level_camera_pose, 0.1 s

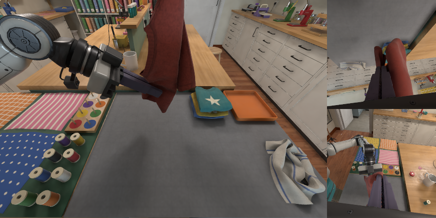R 40 -56 306, -77 64 4, 6 2 100, 3. L -20 218 285, 77 60 21, -21 -7 97, 3. Base. Head 0 46. Camera 1257, 0 72 70, 100 0 0
R510486327423564504506502600003 L495555321577560521479493597003 B500500500 E500500

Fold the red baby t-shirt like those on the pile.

R513486325426567505509502600000 L491552323571567519484490598000 E500501
